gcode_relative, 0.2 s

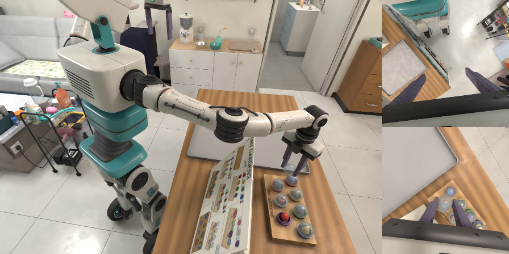R 330 -712 117, 0 1 -100, -28 -96 -1, 44. L 432 89 468, 0 0 -100, 0 100 0, 128. Base. Camera -345 -760 781, 60 50 -63, 64 -77 0

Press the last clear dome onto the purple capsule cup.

T1 G91 G1 X-42.0 Y-24.0 Z1.7 A-0.2 B0.3 C-3.9 S34.2
